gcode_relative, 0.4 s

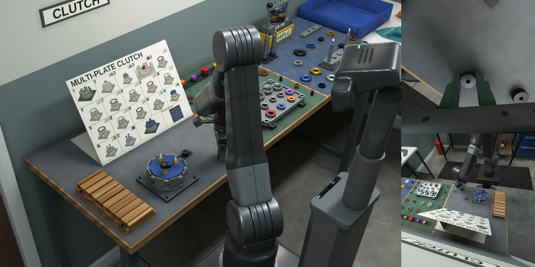R 382 -250 879, 0 0 -100, 76 -65 0, 23. Base. Camera -395 713 1945, 53 -58 -62, -73 -69 2

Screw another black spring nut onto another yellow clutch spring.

G91 G1 X11.8 Y27.2 Z48.7 A0.1 B0.0 C16.4 S0.2
